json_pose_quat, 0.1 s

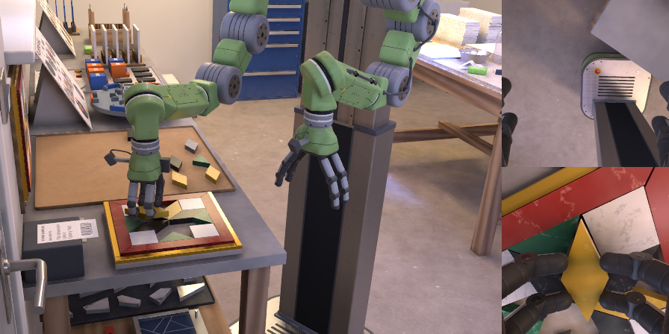R 539 -90 47, -1 -1 -100, -81 -59 1, 24, tips 19 -20 130, 18 19 131, -18 19 131, -18 -20 132. L 330 206 137, 0 0 -100, 0 -100 0, 126, tips 18 74 147, 18 -74 147, -18 -74 147, -18 74 147. Base. Camera 1304 841 682, -71 -59 -40, -65 76 5
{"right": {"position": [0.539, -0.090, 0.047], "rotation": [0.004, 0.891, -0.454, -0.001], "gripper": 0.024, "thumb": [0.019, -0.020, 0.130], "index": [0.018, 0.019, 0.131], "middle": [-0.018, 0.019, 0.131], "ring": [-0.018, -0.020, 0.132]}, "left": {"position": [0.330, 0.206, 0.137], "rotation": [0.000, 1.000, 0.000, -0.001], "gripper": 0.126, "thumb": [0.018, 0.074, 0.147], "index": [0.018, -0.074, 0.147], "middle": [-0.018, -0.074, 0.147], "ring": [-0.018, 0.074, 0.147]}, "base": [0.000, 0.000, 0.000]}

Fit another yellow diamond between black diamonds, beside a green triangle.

{"right": {"position": [0.541, -0.089, 0.045], "rotation": [0.000, 0.891, -0.453, 0.001], "gripper": 0.009, "thumb": [0.019, -0.014, 0.126], "index": [0.019, 0.005, 0.123], "middle": [-0.017, 0.007, 0.125], "ring": [-0.017, -0.005, 0.124]}}
